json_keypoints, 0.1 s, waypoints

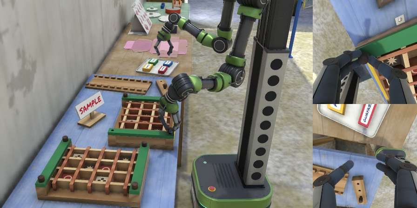R 437 -391 149, -1 0 -100, -99 -15 0, 48, tips 0 -33 145, 12 32 147, -12 32 147. L 458 476 106, -4 3 -100, 79 -61 -5, 12, tips 0 14 144, 12 -15 145, -12 -15 146. Base. Camera 566 1769 914, -3 -88 -47, -100 3 1
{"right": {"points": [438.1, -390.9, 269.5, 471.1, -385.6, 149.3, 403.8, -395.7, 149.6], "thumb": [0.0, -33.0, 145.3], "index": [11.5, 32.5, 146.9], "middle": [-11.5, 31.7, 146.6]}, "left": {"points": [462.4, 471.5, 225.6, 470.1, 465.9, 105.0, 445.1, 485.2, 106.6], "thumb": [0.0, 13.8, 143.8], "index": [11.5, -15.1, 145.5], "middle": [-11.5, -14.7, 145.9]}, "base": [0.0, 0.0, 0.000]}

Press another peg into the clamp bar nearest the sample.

{"right": {"points": [438.4, -390.9, 269.7, 471.3, -385.5, 149.5, 404.4, -395.9, 149.8], "thumb": [0.0, -32.2, 145.6], "index": [11.5, 32.7, 146.8], "middle": [-11.5, 31.1, 146.6]}, "left": {"points": [461.6, 471.2, 212.1, 464.4, 468.9, 91.7, 448.6, 481.1, 92.8], "thumb": [0.0, -13.6, 129.5], "index": [11.5, 9.5, 132.9], "middle": [-11.5, 11.0, 133.1]}, "base": [-0.2, -0.2, 0.001]}
